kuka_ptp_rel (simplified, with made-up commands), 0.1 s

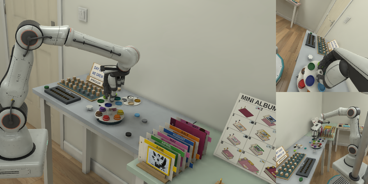R joints -5 8 100 9 97 -137, 495 179 929, -1 3 -100, -23 97 4, 17, tips 22 46 176, 34 85 178, 9 84 178, -14 61 80, -31 59 72. Torso joints 341. Base. Camera 333 -1245 1595, 19 90 -40, 98 -17 8

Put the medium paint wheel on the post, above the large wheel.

PTP_REL {A1 0.00, A2 0.11, A3 0.37, A4 0.26, A5 -0.49, A6 -0.09}
GRIP(2.8)
